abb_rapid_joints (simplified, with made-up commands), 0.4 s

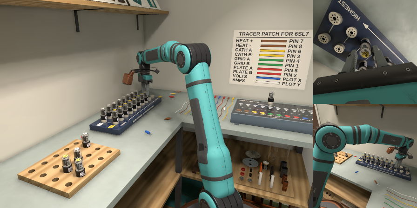R joints 59 18 83 0 79 -98, 458 -670 104, 0 0 -100, -62 78 0, 42. Base. Camera 227 745 514, 11 -94 -33, -99 -11 -2
MoveAbsJ [59.4,18.2,82.6,0.1,79.0,-97.9], v10, fine, tool0;
g_MoveTo 41.5;
Set_base [0.0,0.0,0.0];

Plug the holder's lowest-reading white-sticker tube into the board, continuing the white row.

MoveAbsJ [56.9,14.5,83.5,0.1,82.0,-96.4], v150, fine, tool0;
Set_base [0.0,0.1,0.0];
